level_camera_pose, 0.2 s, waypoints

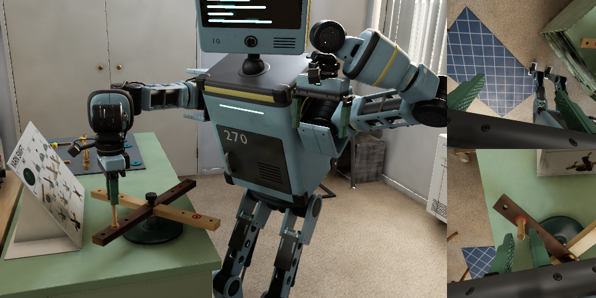R -277 475 1033, -1 100 -1, -44 0 90, 24. L 227 275 1001, -1 100 0, -78 -1 63, 110. Base. Camera 643, 0 31 95, 100 -1 0
R431619508499600499456500590024 L557569500499600500422499563110 B500500500

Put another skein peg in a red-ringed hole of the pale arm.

R430613511499600500457500590024
